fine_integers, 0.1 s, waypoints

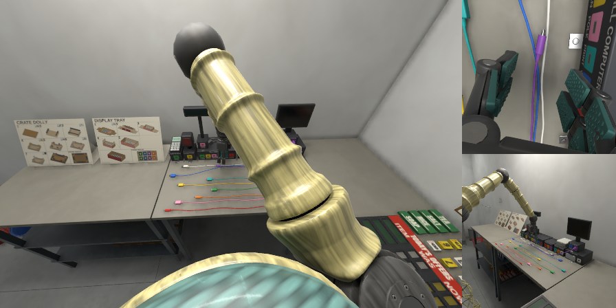R 791 -321 84, 4 4 -100, 77 -64 0, 60. Base. Head -27 42. Camera 125 -38 762, 66 -34 -67, -46 -89 0
79150,-32062,8352,-28319,-13185,-731,5964,0,0,0,-4729,7314

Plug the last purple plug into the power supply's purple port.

79764,-30704,7018,-27888,-14036,-720,5964,20,0,10,-4656,7350
